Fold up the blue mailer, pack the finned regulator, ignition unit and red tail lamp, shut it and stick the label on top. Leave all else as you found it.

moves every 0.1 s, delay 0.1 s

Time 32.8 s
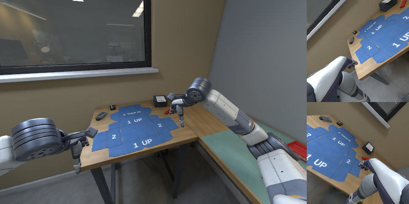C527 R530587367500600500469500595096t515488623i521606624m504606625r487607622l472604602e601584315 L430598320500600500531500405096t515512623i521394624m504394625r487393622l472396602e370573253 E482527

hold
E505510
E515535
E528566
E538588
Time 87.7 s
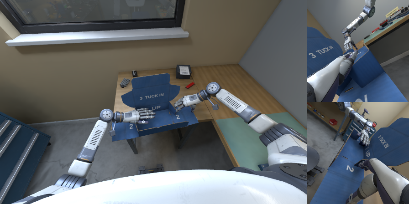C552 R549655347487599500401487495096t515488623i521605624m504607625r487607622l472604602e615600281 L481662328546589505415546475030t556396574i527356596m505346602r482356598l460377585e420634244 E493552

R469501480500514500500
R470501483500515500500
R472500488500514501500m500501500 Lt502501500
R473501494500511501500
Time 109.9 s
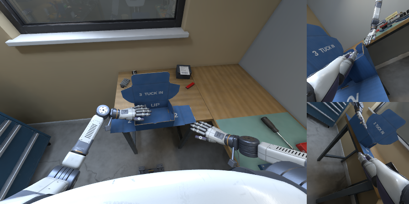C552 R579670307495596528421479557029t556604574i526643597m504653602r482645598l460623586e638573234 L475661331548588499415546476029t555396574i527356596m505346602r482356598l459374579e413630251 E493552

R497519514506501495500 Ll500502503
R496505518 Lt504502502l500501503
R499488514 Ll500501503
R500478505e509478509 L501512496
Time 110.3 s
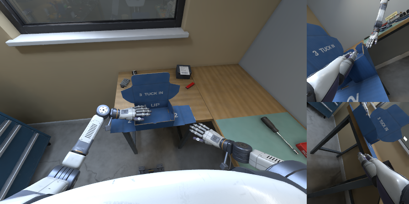C552 R580678311503593537422480559029t556604574i526643597m504653602r482645598l460623586e634584230 L475661331548588499415546476030t555396574i527356596m505346602r482356598l460375582e413630251 E493552

R500472501e510472506 Lt503502501
R499476505500499500500e508476510 Lt502502501l501502503
R501487520500494500500r499501499
R505498535500489501500r499501498e502500528 Ll500502503
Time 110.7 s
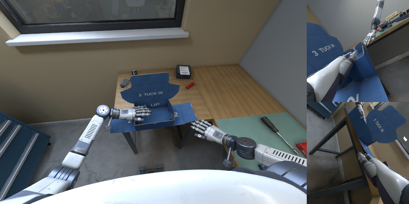C552 R580668312503593536421480558029t556604574i526643597m504653602r483644599l460623586e637575234 L475661331548588499415546476030t556396574i527356596m505346602r482356598l460376584e413630251 E493552

R508502543500486500500r499502498e498511530 Lt502501501l500501501
R508503543500485500500e495517527 Lt504502502l500502502
R507502542500486500500r499502498e492522526 Lt502501502l500501501
R503498539498487502500r499500499e491521524
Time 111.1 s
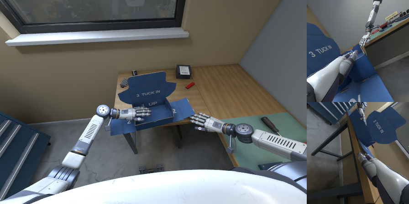C552 R582668327497593536412480543029t556604574i526643597m504653602r483645598l460623586e637577245 L475661331548588499415546476030t557396574i527356596m505346602r482356598l461379588e413630251 E493552

R495487526493489503500 Lt502502502l499498497
R486475511488492505500r499502497 Lt502502502l499498496
R478466501485494505500r499502497 Ll499498496
R472464497485495505500 Ll499497495
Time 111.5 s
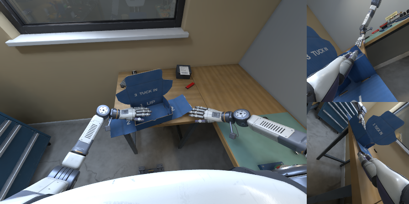C552 R580664336488595527407479531029t556604574i526643597m504652603r482644598l460623586e635581254 L475661331547588499415546476030t558397574i527356596m505346602r482356598l460380589e413630250 E493552

R467466496487497504500m500502497r501500500 Lt499501502l500497495
R463470496490498504500m501503496r501500501 Ll500497494
R461476497494498503500m501505495 Lt497500502l500497494
R463482498r500499501 Ll499498494
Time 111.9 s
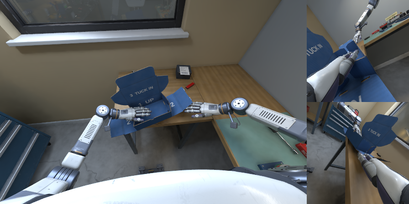C552 R569651334482598509407480531028t556604574i526643597m502650606r482646596l460623586e635577260 L475661331548588499415547476031t559397574i527356596m505346602r482356598l460378586e413630251 E493552

R476490499499499501500m504505494r500499501 Lt497500503l499497494
Rm505505493 Lt496500503l499498498
Rm505506492 Lt493499503l500501504
Rm506506493 Lt491498503l501503506
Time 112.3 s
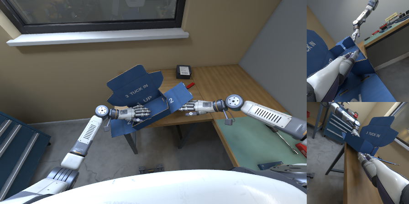C552 R560645333481598506407480531029t556604574i527644595m502651605r482645597l460623586e635578262 L475660331549587500415548477032t563399574i527356596m505346602r482356598l459374579e413630251 E493552

Rm506506493
R498501503
Rt502499501i499498503m501500500 Lt492498502
Rt517484510i497490511m501494505r500498502 Lt492498502
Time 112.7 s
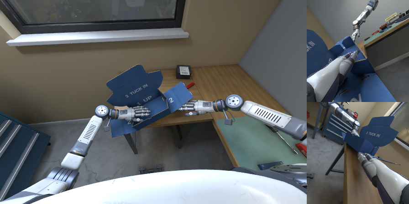C552 R560645333480598506407480531031t556604574i528645594m503654602r482645597l460623586e635578262 L475660331549587500415548477031t560398574i527356596m505346602r482356598l460377585e413630251 E493552

Rt521456528i496482518m501485512r502490510l501498503 Lt491497502
Rt502427543i494467526m502475515r504478517l505493509 Lt491497501
Rt460413540i495471522m503467512r504475517l509486513 Lt490497501
Rt445432522r503474513l509485512 Lt493498502
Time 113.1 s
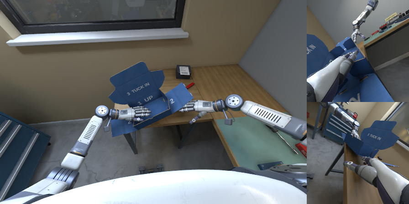C552 R559645333480598506407479531063t572546612i523623616m501625622r485628612l464617592e634578262 L475661331549587500415548477029t556396574i527356596m505346602r482356598l460377585e413630251 E493552

Rt455458504i499489505m502485502r502484507l506490507 Lt494499502
Rt478480497r502489504l503496503 Lt494499502
Rm500499500r502495501 L503516501t494499502
Rt496496499r501498500l500500501 Lt497500501
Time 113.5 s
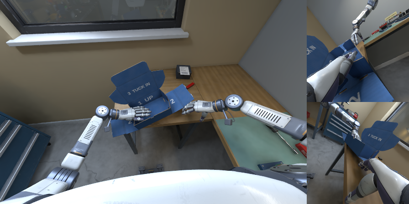C552 R559645333480598506407479530096t518490624i521607624m504605625r487605623l471604602e634579262 L475661331548588501415547477028t551394575i527356596m505346602r482356598l460377585e413630250 E493552

Rr500502499l501499501
Rr499504499l501500500
Rl501501499
R500501502l500503498 Lt503502501
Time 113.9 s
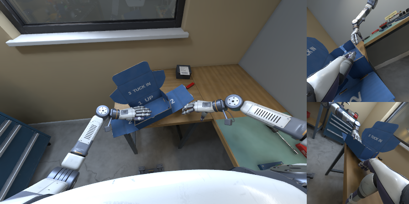C552 R559645333480598506407479530096t516487623i521606624m504606625r487606622l472602604e634579261 L475661331548588501415547477027t548394574i527356596m505346602r482356598l460377585e413630250 E493552

Rt500501500l500501499 Lt506503502
Rt520512503i501507497m500504500r500501500l500501499 Lt507503502
Rt550542496i502520489m500514497r499509497l498507496 Lt507503501
Rt558570477i504528482m500528492r498523490l494512493 Lt506503501
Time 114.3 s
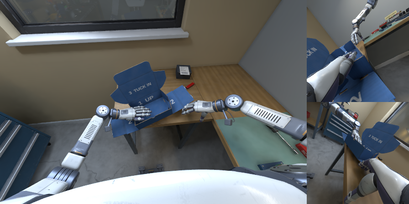C552 R559645333480598506407479530096t529495625i522610623m504609625r487607622l473599605e634578261 L475661331547588501414546477029t552395575i527356596m505346602r482356598l460377585e413630250 E493552

Rt531587458i505530476m500535484r496529484l491519486 Lt506503501
Rt491576457i503520482m500529481r496529479l490517484 Lt505502501
Rl493511488 Lt504502500
Rm500508492r498511489 Lt503502500
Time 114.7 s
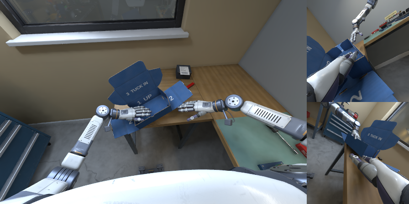C552 R559645333480598507407479530036t570594579i526640602m504648607r483638605l463618591e634578261 L475661331547588501414546477030t556397575i527356596m505346602r482356598l460377585e413630250 E493552

Rt491506498r499508491 Lt504502500
Ri501503496 Lt503502500
Rr500507492
Rr500505494 Lt504502501
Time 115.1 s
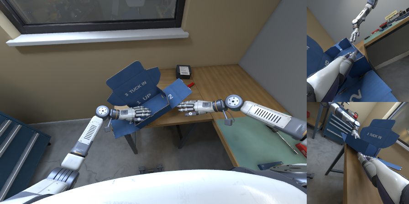C552 R559645333480598507407479530028t556604575i526641601m504654602r482645598l461620589e634578261 L475661331548588502415547477030t556396574i527356596m505346602r482356598l460377585e413630250 E493552

Rr500504494 Lt506503501
Rr500502497
Rr501500499 Lt500501500
Rr501500500 Lt501501500
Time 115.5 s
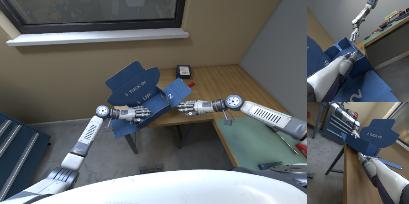C552 R559645333480598506407479530028t556604574i527641601m504654602r482646596l461620589e634578261 L475661331548588502415547477032t559398575i527356596m505346602r482356598l460377585e413630250 E493552

R501501502r501500499 Lt501500500
R514500499500498500500r501504493 Lt501500500
R534499496501497500500r501505492
R549504495503496499500r500506491 Lt500500501
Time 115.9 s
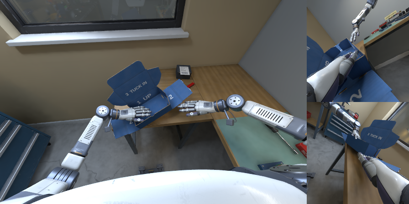C552 R562645332480598506406479529028t556604574i527641601m504654602r483644599l461620589e635578261 L475661331547588502414546477031t558397574i527356596m505346602r482356598l460377585e413630250 E493552

R552514496504497499500r499501498 Lt500500501
R546526503506497498500r499500500 Lt501500501
R539534511507496498500r499500500e497515499 Lt503501500
R527535520506494498500r500499500
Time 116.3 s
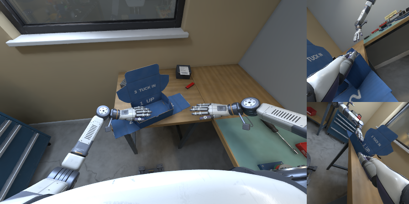C552 R581651332481597512405479523028t556604574i527641601m504654602r482644599l461620589e637570257 L476661331547588501414546477028t552395574i527356596m505346602r482356598l460377585e413630250 E493552

R517530528505494498500r500500499 Lt505502501
R503520534503495499500r500500499
R493510540501496499500r500500499
R486503544500496499500r500503496
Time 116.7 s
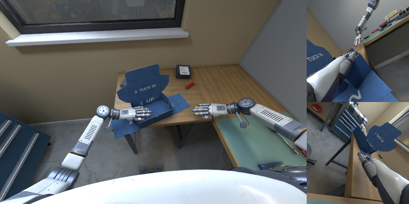C552 R587661342481597517403478514028t556604574i527641601m504654602r483641602l461620588e632585261 L475661331547588501414546476028t552394574i527356596m505346602r482356598l460377585e412630250 E493552

R484501545499496499500 Lt505502501
R485501545500496500500 L502513500t505503501
R485502544500496500500 L505513501497500499500t507504501
R489502533500497499500 L507514502496499499500t508504502
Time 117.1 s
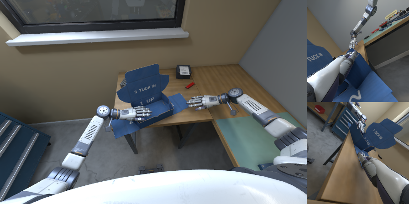C552 R581661359480597516403479509028t556604574i527641601m504654602r483641602l461621588e621595275 L476661331547588501414546476029t553395574i527356596m505346602r482356598l460377585e413630250 E493552

R494501516 L508514502496498499500t506503502
L509515501497497499500t505503502
R500501501500500500500 L509516501496497499500
L509516501496498499500t505503501
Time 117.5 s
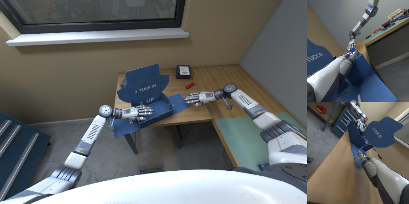C552 R579661365481597515402480507028t556604574i527641601m504654602r483641602l461621588e615598283 L479661333547588502416546473030t557396574i527356596m505346602r482356598l460377585e415631251 E493552

L509516502497498499500
L506516501497498499500t504502501
Lt503502501
hold
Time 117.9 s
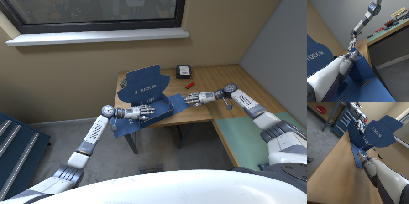C552 R579661365481597515402480507028t556604574i527641601m504654602r483641602l461621588e615598283 L482661334548588501417546470030t557397574i527356596m505346602r482356598l460377585e417631251 E493552

hold
Lt504503501
hold
hold
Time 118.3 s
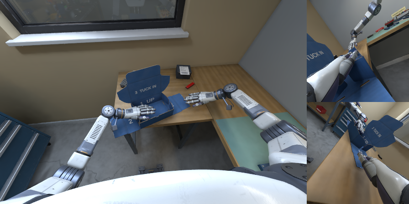C552 R579662365481597515402480507028t556604574i527641601m504654602r483641602l461621588e615598283 L482661334548588501416546469030t557397574i527356596m505346602r482356598l460377585e417631251 E493552

Lt506504502
Lt506504502
hold
Lt504502501
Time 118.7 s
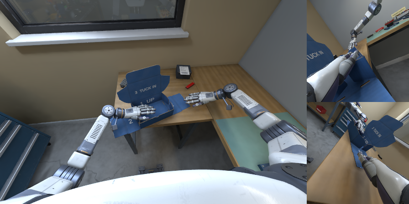C552 R579661365481597515402480507028t556604574i527641601m504654602r483641602l461621588e615598283 L482661334547588501416545469032t559398574i527356596m505346602r482356598l460377585e417631252 E493552

R495501506499500501500 Lt503501501
R481503518497502504500 Lt502501501
R466505530495503507500 Lt500501500
R458507537493503508500 Lt500501500
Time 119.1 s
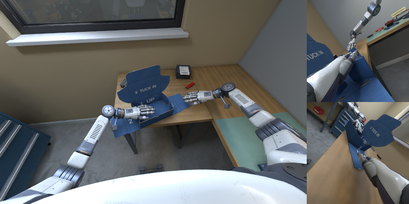C552 R574662369477596514403476509028t556604574i527641601m504654602r483641602l461621588e612599286 L482661334547588501416545469030t556396574i527356596m505346602r482356598l460377585e416631252 E493552

R458507537493504508500 Lt500500501
R456506533495505507500 L499515498t500500501
R453504527496506505500e463498526
R450503521498507502500
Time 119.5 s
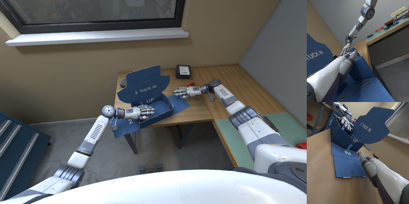C552 R557664382467594507407467516028t556604574i527641601m504654602r483641602l461621588e594601301 L482661334547588501416545470029t554395573i527356596m505346602r482356598l460377585e417631251 E493552

R450502515499508500500 Lt502502501
R454502507
R459501501 Lt501501501
R463502497501499500500 Lt502501502
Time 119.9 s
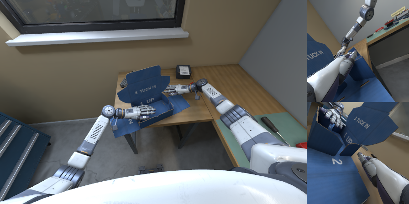C552 R538664386467594508409466524028t556604574i527641601m504654602r483641602l461621588e586603304 L482661334547588501416545470029t553395573i527356596m505346602r482356598l460377585e417631251 E493552

R468502494500498500500
R483501493500497500500 Lt502502502
R498501492500496501500 Lt503503502
R506502491500496500500e510499496 L499515498496499498500t504503502
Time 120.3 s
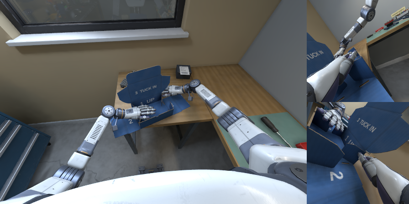C552 R528664383467594508408466521028t555604575i527641601m504654602r483641602l461621588e584605303 L483661334547588501416546469029t553395574i527356596m505346602r482356598l460377585e417631251 E493552

R507502490500497500500e514500493 L499515496494498497500t503502502
R510502486500501500500i500502497e522502485 L498516493494501497500t504502501
R513502481500504500500e528506477 L495516493495505497500t503502501
R515502478500505500500i503503496e531505473 L495516493495508497500t504503501
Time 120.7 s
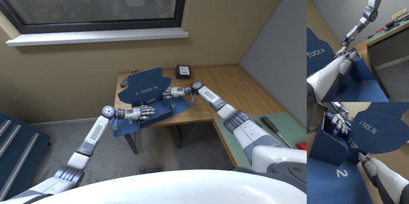C552 R532664378467594507408466521028t555604575i524641601m504654602r483641602l461621588e590606300 L483661332549587498417546468029t553396575i527356596m505346602r482356598l460377585e417632251 E493552

R514502478500505500500 L496516493495509497500t503502501
R513502478500505500500i504504495 L496516493495509498500
R512501478500505500500i504503495 L495516493496510498500t503502501
R511501478500504500500i505503494 L494516494497510498500t502501501
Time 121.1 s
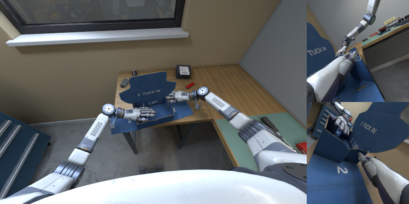C552 R537664369468594510410466528029t555604575i525642599m504654602r483641602l461621588e602607289 L482662330549587490414545477030t554396574i527356596m505346602r482356598l460377585e416630255 E493552

R510501477500504500500i505503494l499502497 L495516494497510498500
R509501477500505500500i505503494 L495516494497510499500t500500501
R507501479500504500500i505504493 L496515494497509499500t499500501
R503501487i505504492 Lt498500501
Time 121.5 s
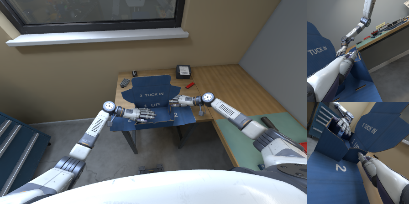C552 R542664359469594512412466535029t555604575i526642599m504654602r483641602l461620588e611606279 L481662328546587483411545490028t553395573i527356596m505346602r482356598l460377585e416628259 E493552

Ri505505491 L497515497497502498500
Ri504505490
Ri503503493 Lt499501501
R499501502500500500500i502501496 L498515498
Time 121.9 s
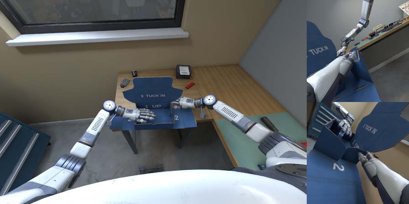C552 R543664357469594513413466535032t555604575i529648589m504654602r483641602l461620588e614605275 L481662327546587482411546493028t550394573i527356596m505346602r482356598l460377585e416628261 E493552

R509500498500504500500i501500499 Lt500501502
R522499491500510499500i501500501e521485482 Lt500500502
R537497484499511497500i500499503
R546495480498507495500i498497506 Lt499501502
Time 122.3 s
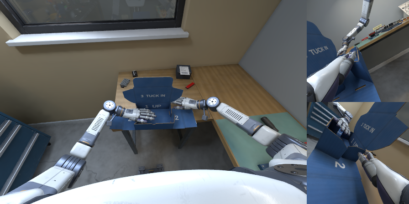C552 R549664354470594515416467543032t555604575i530648588m504654602r483641602l461620588e618603272 L481662327546587482411546493028t551394574i527356596m505346602r482356598l460377585e416628261 E493552

R544496472498505494500i497497506 Lt499501502
R534498462499506494500 Lt500502502
R524501451501507495500i499498504 Lt503502502
R518501447502508495500 Lt502502502
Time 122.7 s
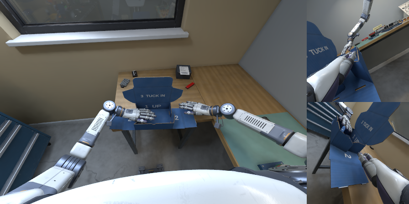C552 R565662341479596516418474551030t555604575i527645595m504654602r483641602l461620588e630589261 L481662327547587482412546493028t549394574i527356596m505346602r482356598l460377585e416628260 E493552

R512502454502507495500
R508502469501505496500 Lt502502502
R506503480500503498500 Lt501501502
R506502482500503498500
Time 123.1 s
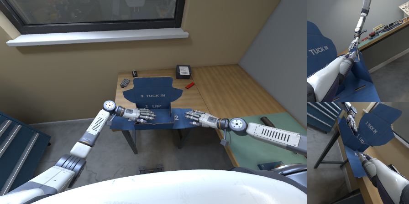C552 R570662325486597521421477557030t555604575i527643597m504654602r483641602l461620588e637573253 L481662327547587482412546492029t551395574i527356596m505346602r482356598l460377585e416628261 E493552

R506502480501503498500 Lt502502501
R505502480501503497500 Lt501502501
R505505479501503498500 Lt503503501
R505506478501503498500 Lt504503502
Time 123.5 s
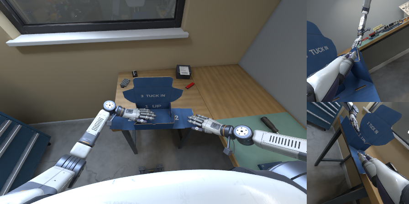C552 R573662316490597523423478560030t555604575i527643597m504654602r483641602l461620588e639568248 L481662327547587482412546492029t551395574i527356596m505346602r482356598l460377585e416628261 E493552

R506507476501504497500 Lt504502502
R505507475501504497500e500499476 Lt504502502
R505516470502505496500e496512462 Lt501501502
R505525465504506496500e490524448 Lt499501501
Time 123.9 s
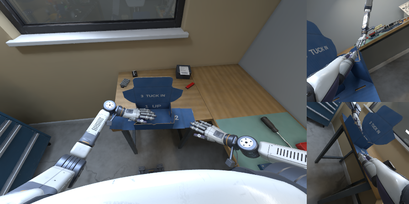C552 R575665306494597525425479563030t555604575i527643597m504654602r483641602l461620588e639567240 L481661327546587481411546492030t554396574i527356596m505346602r482356598l460377585e416628261 E493552

R502521473503505497500e489522459 Lt498500501
R500509489 Lt498500501
hold
hold
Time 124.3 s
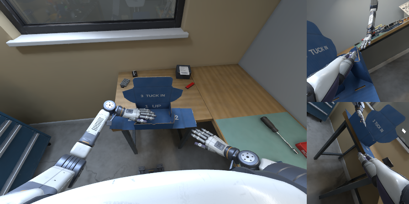C552 R577671297499596529428479567030t555604575i527643597m504654602r483641602l461620588e636574225 L481662327546587481411546492028t551394574i527356596m505346602r482356598l460377585e416628261 E493552

hold
R499501502
hold
R499502503500500499500
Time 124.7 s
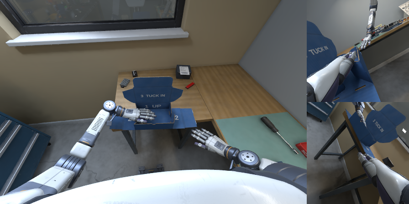C552 R577671297499596529428479566030t555604575i527643597m504654602r483641602l461620588e636574225 L481662327546587482411546492028t550394574i527356596m505346602r482356598l460377585e416628261 E493552

R500513504504501496500
R500525506507502493500
R498522511506502494500
R498510518
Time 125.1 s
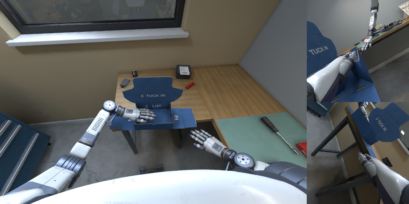C552 R577677299505594535428479566030t555604575i527643597m504654602r483641602l461620588e634579223 L481662327546587482411546492028t550394574i527356596m505346602r482356598l460377585e416628261 E493552

R499502522 Lt501501502
R499500522
R499491515
R500480508 Lt499501502
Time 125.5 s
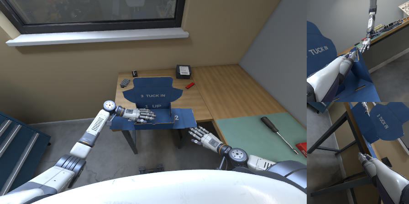C552 R577678306507593536428479566030t555604575i527643597m504654602r483641602l461620588e634582230 L481662327546587482411546493028t551394574i527356596m505346602r482356598l460377585e416628261 E493552

R500474503r499504495e509473510 Lt500501502
R499475503e508473511
R503483514500495500500
R507494527500490500500 Lt499502502
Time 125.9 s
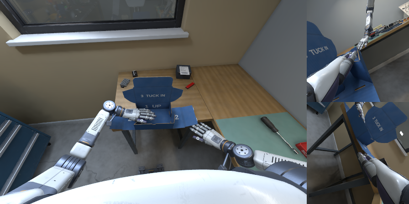C552 R577668307506593536428480566029t555604575i527643597m505653603r483643601l461621588e638573236 L481661327547586481412546492029t553395574i527356596m505346602r482356598l460377585e416628261 E493552

R511501536500487500500r500499500 Lt499502502
R511503537500486500500m499502498 Lt500502502
R511504536500486500500 Lt499500502
R510502535500486501500m499500499r500505494 Lt500501502
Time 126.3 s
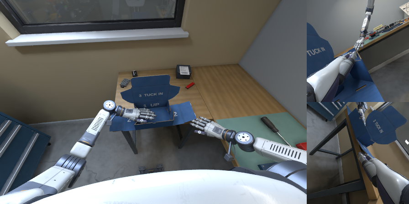C552 R581668319500593537417480551030t555604575i527643597m505654602r483639604l461621588e637574239 L481661327547586481412546492029t551395574i527356596m505346602r482356598l460377585e416628261 E493552

R504495524496489502500m499498501e497511512 Lt498500502
R498486512493493503500m499500499e503490518
R495481505491495504500m499503496e506479518
R494481503491496504500m499502497 Lt500501502
